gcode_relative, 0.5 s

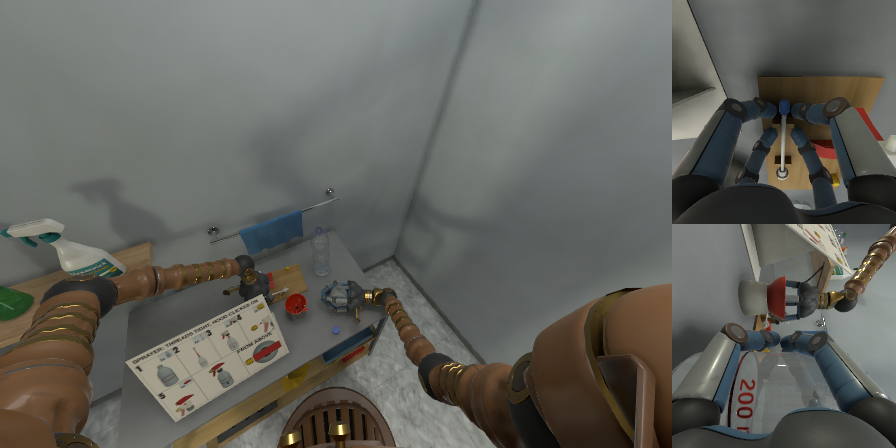R 566 -22 85, 19 98 -1, 70 -13 71, 11, tips 0 -21 176, 9 -2 175, -2 10 176, -27 1 175. L 618 272 27, 0 0 -100, 50 87 0, 36, tips 0 28 179, 28 0 179, 0 -28 178, -29 0 179. Base. Camera 116 -10 1037, 67 -10 -73, -14 -99 0

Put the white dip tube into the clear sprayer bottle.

T1 G91 G1 X0.0 Y0.0 Z0.0 A0.0 B0.0 C0.0 S0.0
T2 G91 G1 X-0.5 Y-0.6 Z11.4 A0.0 B0.0 C0.0 S37.3
